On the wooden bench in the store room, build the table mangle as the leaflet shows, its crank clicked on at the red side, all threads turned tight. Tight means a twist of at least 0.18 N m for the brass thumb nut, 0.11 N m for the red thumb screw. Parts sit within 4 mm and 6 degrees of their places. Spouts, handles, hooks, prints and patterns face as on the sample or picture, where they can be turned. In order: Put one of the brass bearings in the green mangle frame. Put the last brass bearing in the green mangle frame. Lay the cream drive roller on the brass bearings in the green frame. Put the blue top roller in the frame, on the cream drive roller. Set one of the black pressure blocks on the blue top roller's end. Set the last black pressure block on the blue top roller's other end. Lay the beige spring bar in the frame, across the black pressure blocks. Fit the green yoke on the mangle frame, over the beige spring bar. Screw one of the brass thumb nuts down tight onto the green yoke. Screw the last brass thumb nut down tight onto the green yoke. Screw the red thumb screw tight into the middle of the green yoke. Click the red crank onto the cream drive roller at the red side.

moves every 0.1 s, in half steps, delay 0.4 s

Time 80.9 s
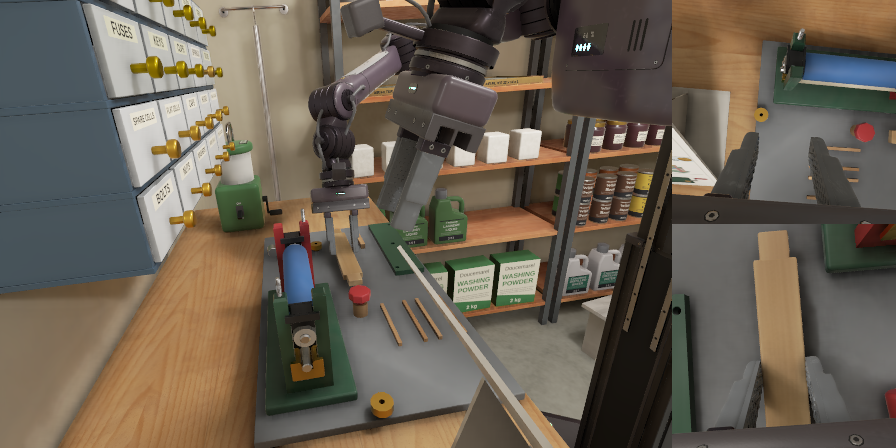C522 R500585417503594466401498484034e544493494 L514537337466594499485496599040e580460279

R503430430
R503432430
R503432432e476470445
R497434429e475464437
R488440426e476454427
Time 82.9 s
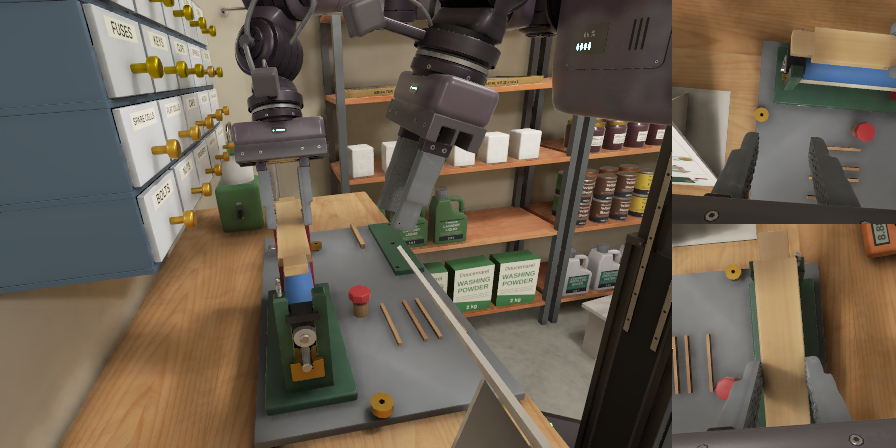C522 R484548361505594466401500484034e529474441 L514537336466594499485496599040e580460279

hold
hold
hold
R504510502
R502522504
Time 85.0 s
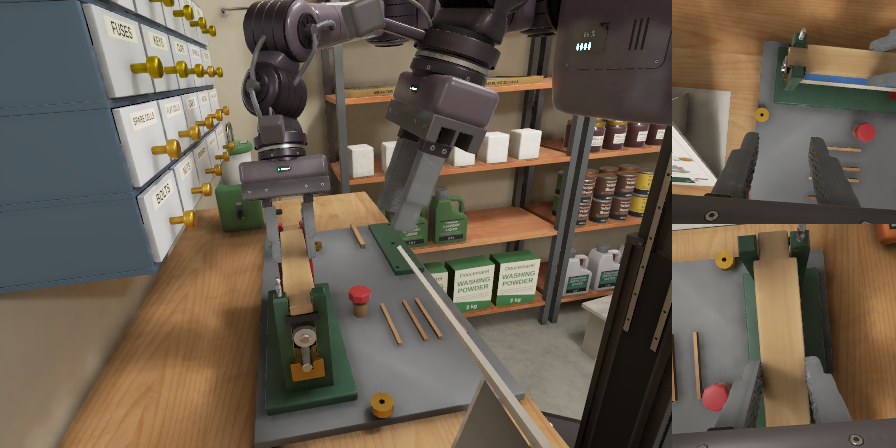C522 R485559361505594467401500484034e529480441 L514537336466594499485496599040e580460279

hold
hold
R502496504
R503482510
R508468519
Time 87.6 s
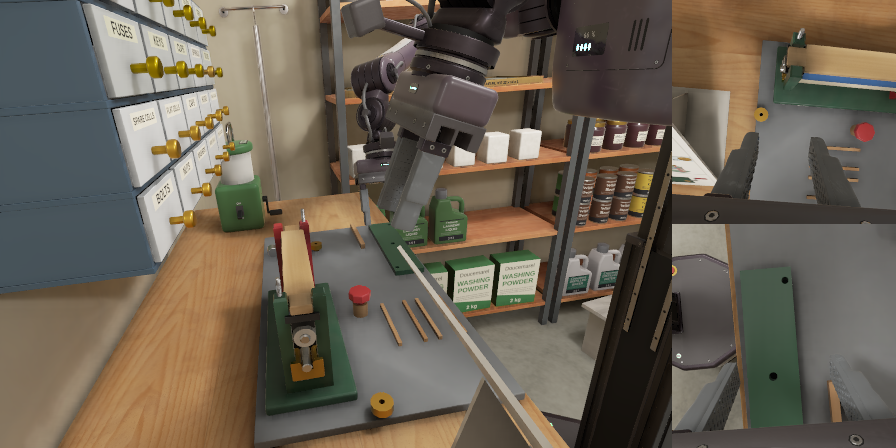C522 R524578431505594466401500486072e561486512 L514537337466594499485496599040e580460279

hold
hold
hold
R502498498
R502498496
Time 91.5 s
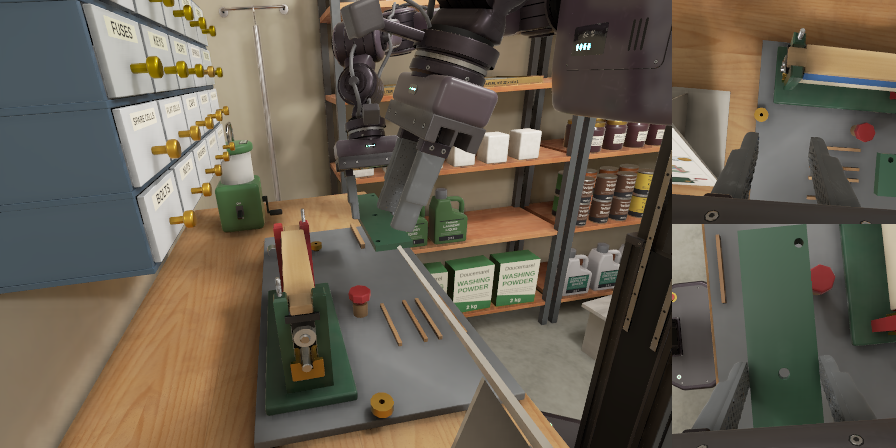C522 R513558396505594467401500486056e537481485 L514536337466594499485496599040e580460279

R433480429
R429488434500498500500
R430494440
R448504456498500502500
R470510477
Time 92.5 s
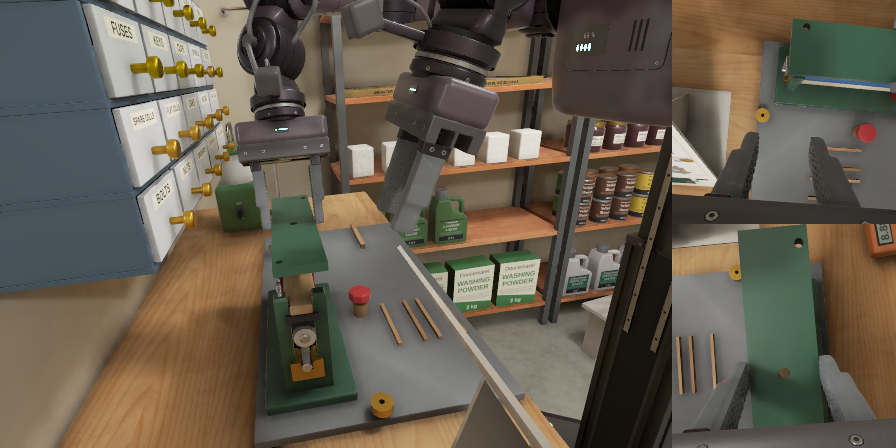C522 R485548360506594466401500484056e529475442 L514537336466594499485496599040e580460279

hold
R504498504
R505498507
hold
hold
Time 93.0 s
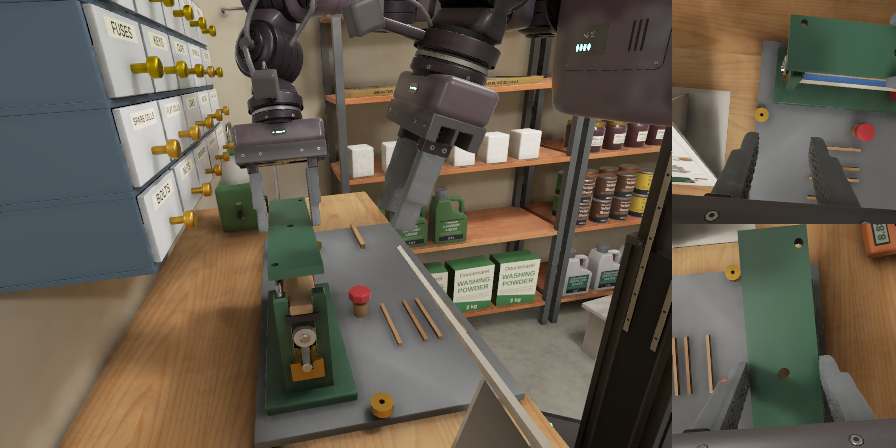C522 R484548361505594466401500484056e529475441 L514537336466594499485496599040e580460279

hold
hold
R504500504
R504506504502500500500
R504508504
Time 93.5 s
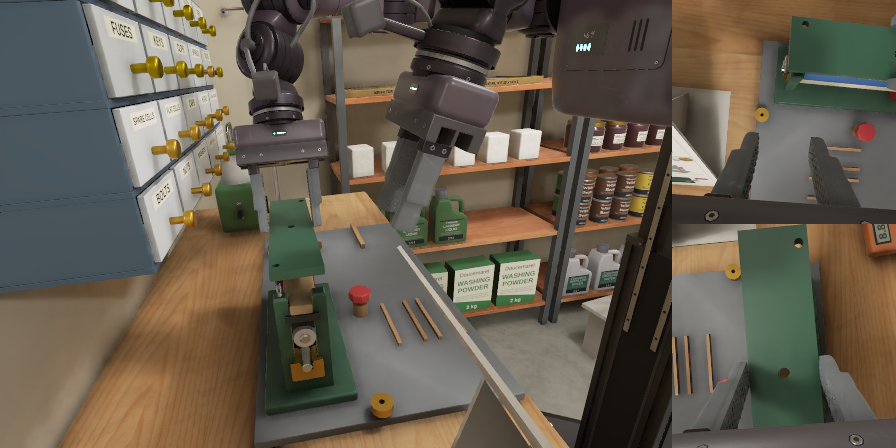C522 R485548361506594466401500484056e529475442 L514537336466594499485496599040e580460279

R504506504
R504510504
R504516504
R504516502
R504510502
R504504504
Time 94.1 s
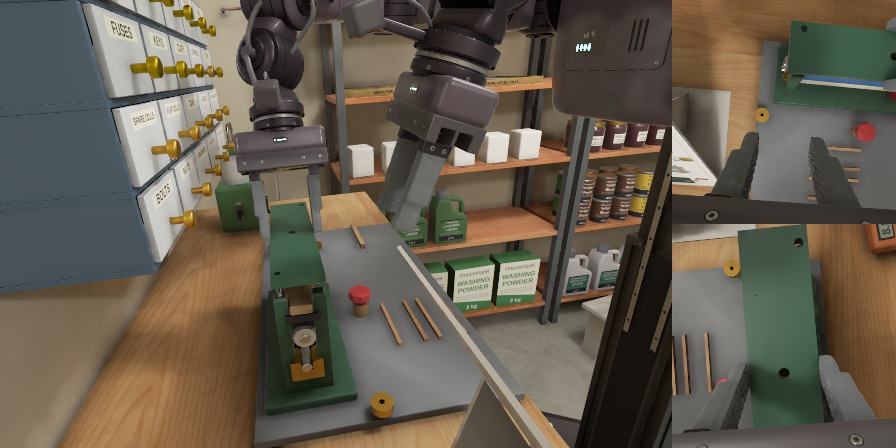C522 R484551361506594467401500484056e529477441 L514537336466594499485496599040e580460279

hold
hold
hold
hold
hold
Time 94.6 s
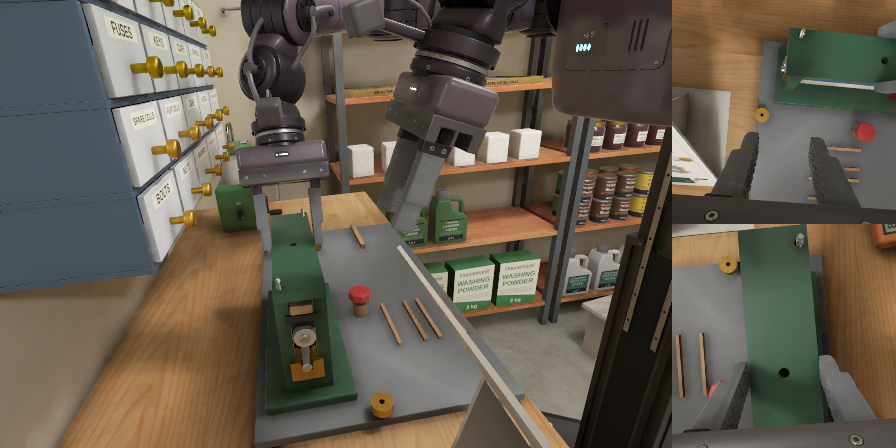C522 R484555361506594467401500484056e529478441 L514537336466594499485496599040e580460279

R504496504
hold
hold
R504498504500500500514
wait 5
R503490508
R502472514500500502500
R503458528502492504500
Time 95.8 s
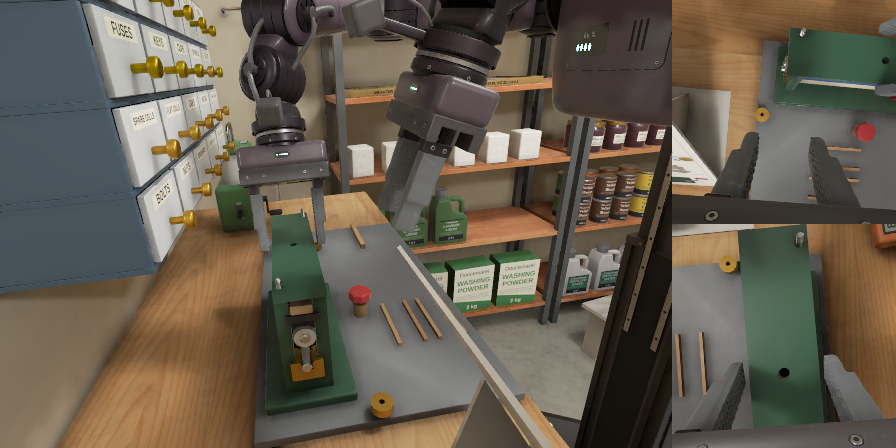C522 R484555361505594467401500484069e529478441 L514537336466594499485496599040e580460279

R503456547503480508500e501462528
R504460559505472511470
R503468563505468511500
R503480563507466511500e505464527
R504494561507466511500e507466529
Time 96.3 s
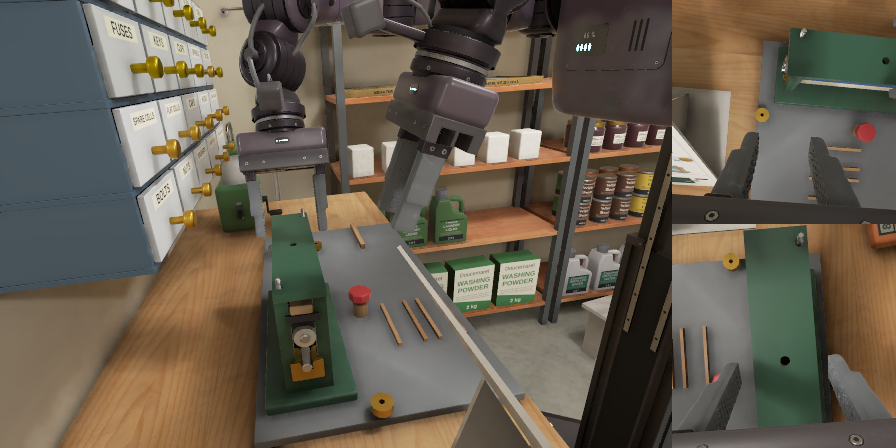C522 R484550364505594468402499481070e528476445 L514537336466594499485496599040e580460279

R504506559507466511500
R504516559507466509500
R502524559507466509500
R502530557505466509500
R504536559505464509500
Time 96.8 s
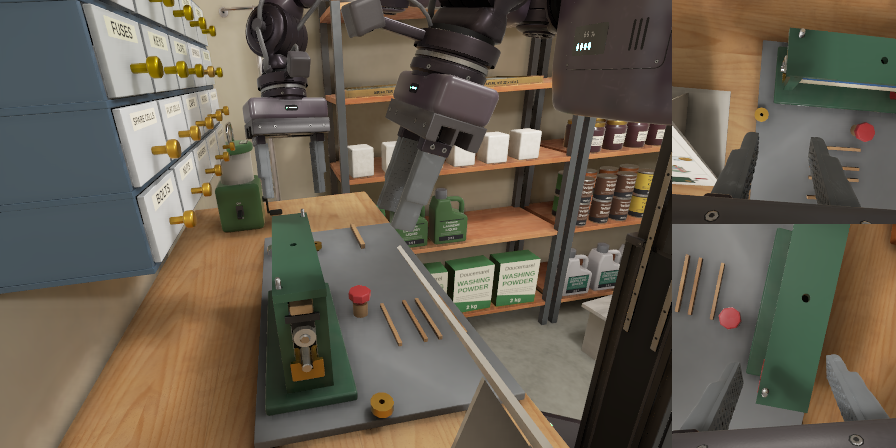C522 R485543382503597475414490449052e530464458 L514537336466594499485496599040e580460279

R504538557507464509500
R504540557507466507500
R504540555507466507500
R502540555507466507500
R502538557508466505500
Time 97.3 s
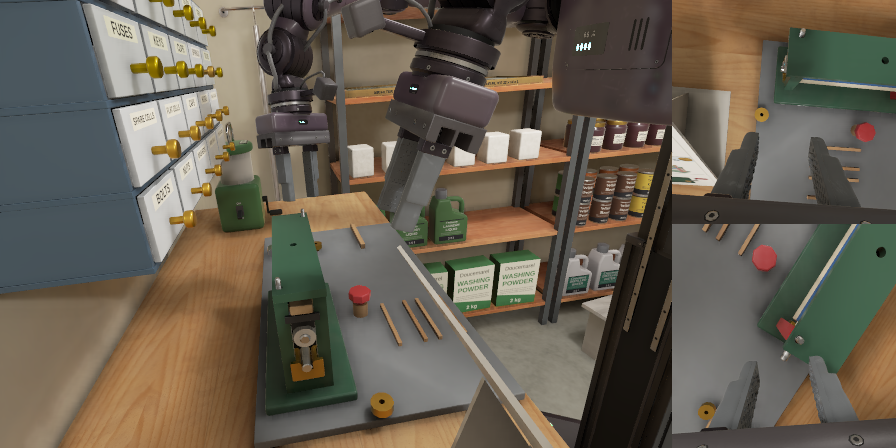C522 R485551396503598481435487425040e531464465 L514537336466594499485496599040e580460279

R504540557508466505500
R504540557508464505500
R504540555506464505500
R502538555506466505500
R502538555508466505500e501518510
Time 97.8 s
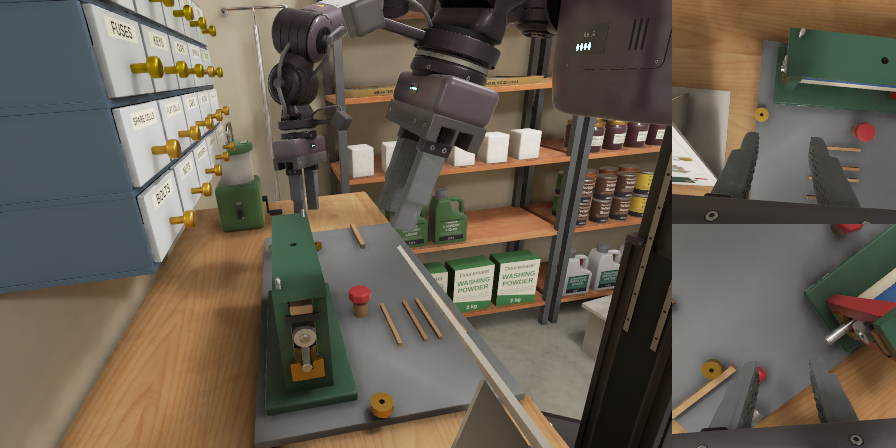C522 R485562412502599489464490407040e532466471 L514537336466594499485496599040e580460279

R504538555508466503500e501526512
R503534549506470501500e501528512
R502524536506478503500
R504514521504486502500
R503504506
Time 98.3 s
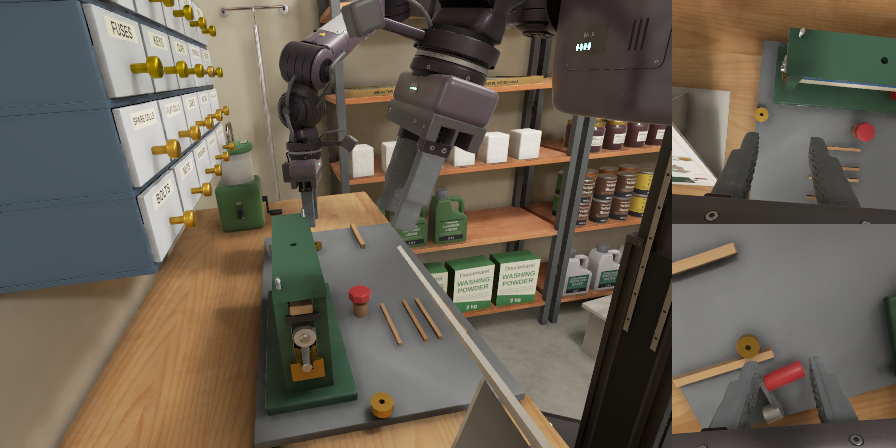C522 R485574427500600496498496400040e534469476 L514537336466594499485496599040e580460279

hold
hold
hold
hold
hold
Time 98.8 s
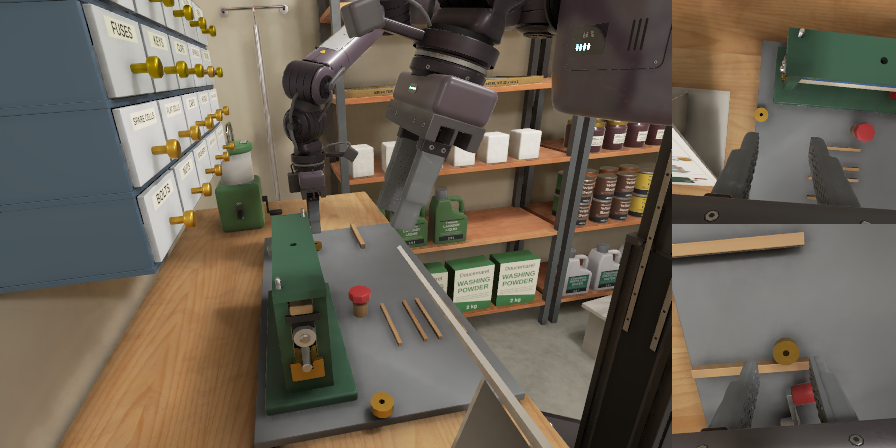C522 R485580435500600500516500401040e534472479 L514537337466594499485496599040e580460279

R502498498
R502498496
R502498498
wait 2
R500498502
hold
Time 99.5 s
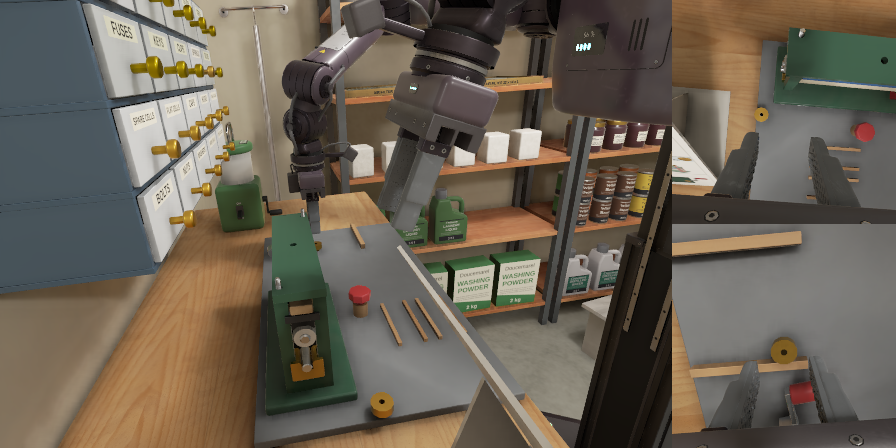C522 R485580435500600500516500401040e534472478 L514537336466594499485496599040e580460279

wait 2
R502514500
R502528500e493528487
R504536500e495538491
R504536500500500500500e493534489
R502532500e494526485 Le498504500
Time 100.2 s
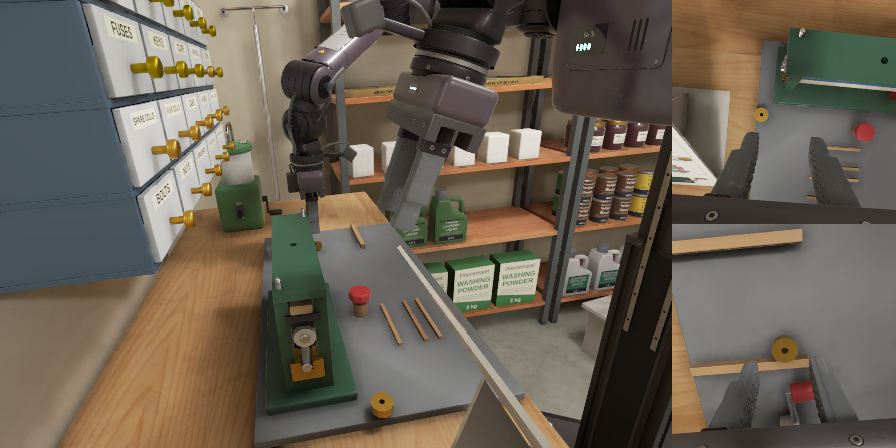C522 R485580435500600500516500401040e534472478 L514537337466594499485496599040e580460279

R502524500
R504510500
R502498500500500500500
hold
R504500500500500500460
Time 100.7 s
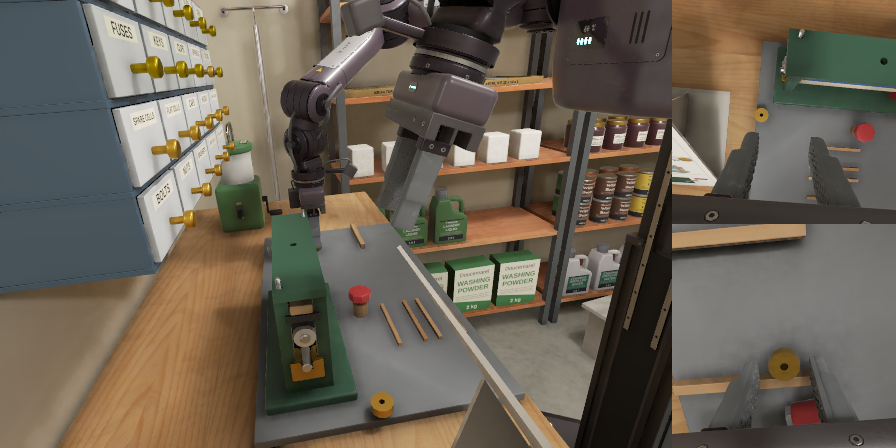C522 R485589435500600500516500401040e533479476 L514537337466594499485496599040e580459279

R502500500
R502498500
hold
hold
hold
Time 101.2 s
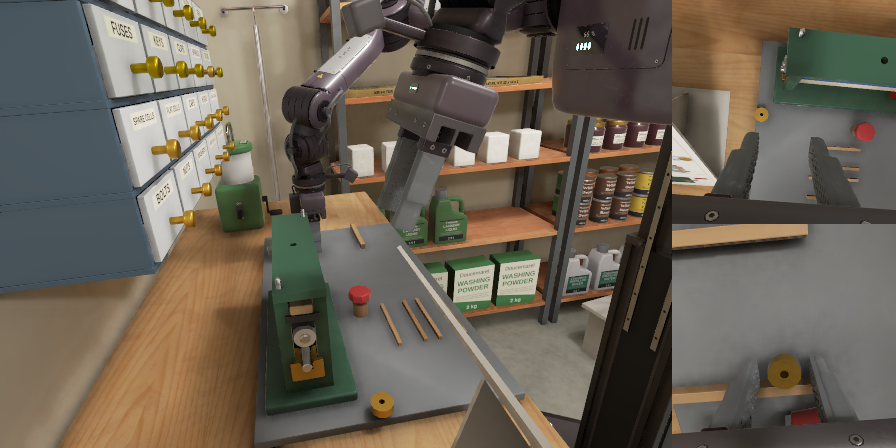C522 R485591435500600500516500401040e533480476 L514537337466594499485496599040e580460279

R502494500
R502478498500496500500
R503464494500492500500
R501460486500482502500
R502464478500470502500
